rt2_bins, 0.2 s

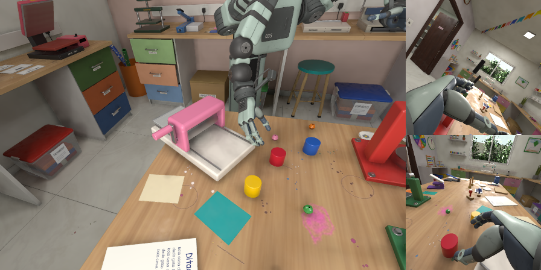R 589 -322 871, 51 41 -76, 64 -77 1, 62, tips 13 2 105, 20 77 105, 5 76 105, -9 34 55. L 510 96 1108, 7 -100 -2, -99 -7 -11, 81, tips 13 10 103, 18 -89 104, 3 -89 105, -11 -90 102. Camera 961 -601 1246, -75 20 -64, 31 95 -7

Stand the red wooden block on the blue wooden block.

0 134 133 119 128 128 128 61 128 128 128 128 128 128 128 128 128 128 128 128 128 128 128 128 128 128 0 128 128 128 128 128 128 128 128 128 128 128 128
